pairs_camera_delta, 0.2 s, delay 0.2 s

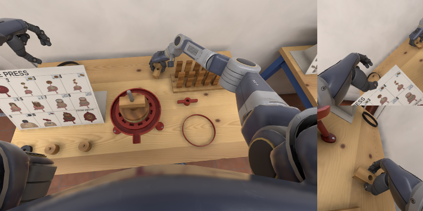R -2 -213 822, 0 42 91, -95 -27 12, 32, tips 15 24 124, 24 71 125, 6 72 125, -10 40 59, -21 39 53. L -376 -175 441, 2 26 97, -12 96 -25, 52, tips 15 -13 124, 24 -80 126, 6 -80 125, -10 -40 66, -21 -39 60. Base. Head -5 65. Camera 682, 0 -42 -91

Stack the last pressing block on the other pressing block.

R: position x=-10 y=-6 z=-72 rotation rx=+0.1 ry=-0.7 rz=-1.8 grip=-15 thumb thumb_x=+3 thumb_y=+27 thumb_z=-9 index index_x=-1 index_y=-14 index_z=-3 middle middle_x=+0 middle_y=-13 middle_z=-4 ring ring_x=+0 ring_y=+2 ring_z=-2 little little_x=+0 little_y=+1 little_z=-1 | L: position x=+0 y=+0 z=+0 grip=+1 thumb thumb_x=+0 thumb_y=+0 thumb_z=+0 index index_x=+0 index_y=+0 index_z=+0 middle middle_x=+0 middle_y=+0 middle_z=+0 ring ring_x=+0 ring_y=+0 ring_z=-1 little little_x=+0 little_y=+0 little_z=+0 | base forward=+0 left=+0 turn_left=+0.0
